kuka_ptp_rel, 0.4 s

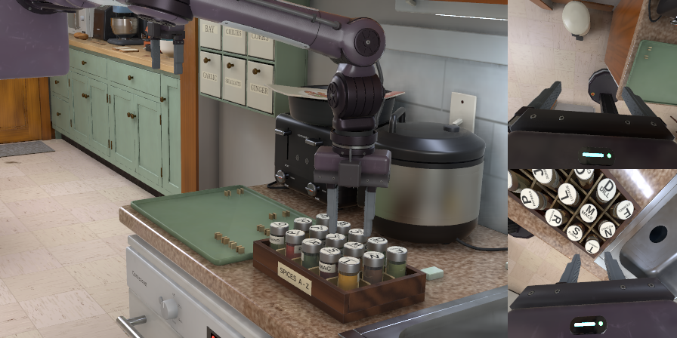R joints 85 86 -102 69 -73 7 32, 374 -633 147, 2 1 -100, 67 -74 1, 42. L joints 124 41 -127 97 -74 23 142, 510 241 291, 0 0 -100, 0 -100 0, 110. Torso joints 934. Base. Camera -370 -1468 527, 54 80 -25, 83 -56 1

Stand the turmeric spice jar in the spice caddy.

R: PTP_REL {A1 0.40, A2 -0.38, A3 0.33, A4 -0.22, A5 -1.38, A6 -0.96, A7 -0.04}
L: PTP_REL {A1 0.08, A2 0.15, A3 0.01, A4 0.21, A5 -0.02, A6 -0.06, A7 0.05}
